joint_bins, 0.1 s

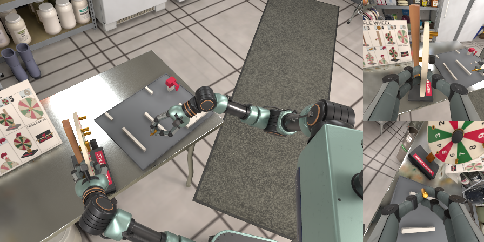R joints 6 31 111 46 -66 22, 589 -282 162, 68 34 -65, 73 -31 61, 0, tips 0 -8 144, 12 12 147, -12 1 144. L joints 49 -12 63 37 -71 42, 744 -31 272, 49 -72 -50, -83 -56 1, 7, tips 0 13 146, 12 -11 147, -12 -11 147. Torso joints 762. Base. Camera 438 333 1127, 6 -58 -81, -98 -20 8

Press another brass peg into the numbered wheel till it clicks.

130 116 125 127 138 116 0 128 128 128 128 128 128 128 128 128 128 128 128 128 128 128 0 128 128 128 128 128 128 128 128 128 128 128 128 128
